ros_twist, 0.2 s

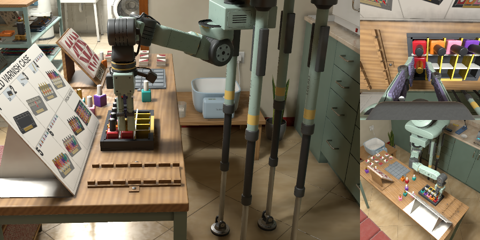R 627 490 77, -1 1 -100, -18 -98 0, 27. Base. Camera 737 1594 562, -21 -89 -40, -97 23 1

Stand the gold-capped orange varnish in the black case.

twist: {linear: {x: 0.001, y: 0.000, z: 0.029}, angular: {x: 0.00, y: 0.00, z: 0.00}}
gripper: {position: 0.027}
cmd_vel: {linear: {x: 0.000, y: 0.000}, angular: {z: 0.00}}
